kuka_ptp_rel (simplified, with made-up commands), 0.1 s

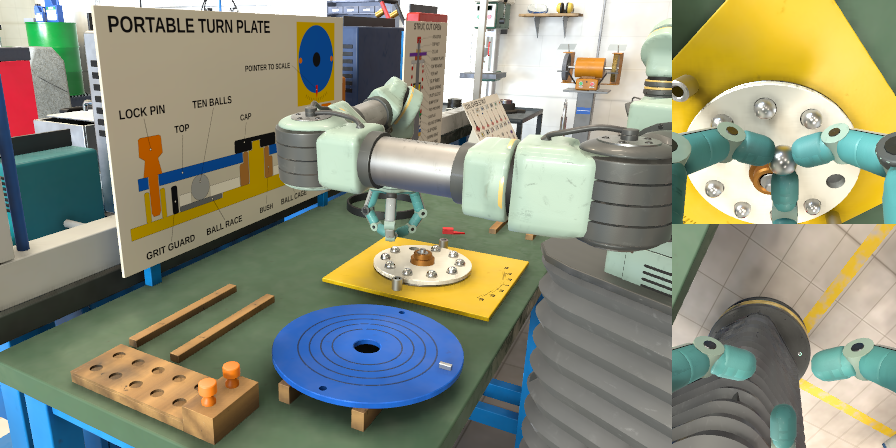R joints 118 68 -95 129 -111 123 -14, 342 -315 169, 0 0 -100, -83 -56 0, 40, tips 0 -28 133, 24 14 133, -24 13 133. L joints 90 33 -84 97 -129 118 44, 512 153 72, -1 0 -100, 94 33 -1, 14, tips 0 14 131, 13 -8 132, -13 -7 132. Torso joints 291. Base. Camera -299 743 424, 82 -48 -31, -50 -87 1

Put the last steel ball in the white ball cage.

R: GRIP(39.6)
L: PTP_REL {A1 -0.16, A2 -3.32, A3 -0.41, A4 -3.70, A5 -0.08, A6 -0.68, A7 -0.68}
L: GRIP(0.3)
